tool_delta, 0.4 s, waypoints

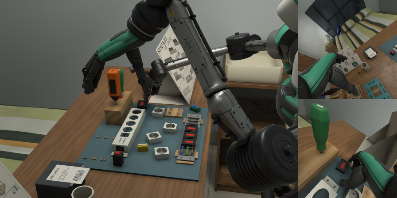R -40 717 1399, -24 97 -1, -2 1 100, 37, tips 15 11 124, 15 82 125, 6 44 74, -10 40 66, -21 39 60. L -73 313 678, 0 100 1, 98 1 -20, 96, tips 15 12 123, 21 -106 124, 4 -106 125, -13 -107 122, -28 -104 102. Base. Camera 775, -1 45 89, 100 3 0

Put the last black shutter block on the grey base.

R511523509496503512501t500500500i500500500m500500500r500500500l500500500 L500500500 B500500500
